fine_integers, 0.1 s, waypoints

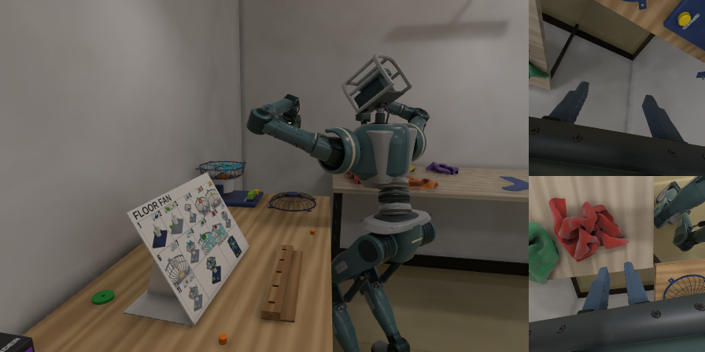R 372 -301 321, -1 0 -100, -80 60 1, 22. L 469 147 330, 50 -28 -82, 48 88 0, 76. Base. Camera -844 1096 507, 83 -51 -23, -53 -85 0
37202,-30071,32090,13956,-28069,-117,2183,46900,14712,33005,6341,24586,-2018,7587,0,0,0

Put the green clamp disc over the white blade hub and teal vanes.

37183,-29999,32120,13850,-28099,91,2183,46922,14803,33024,6234,24615,-2054,7587,-3975,4119,406
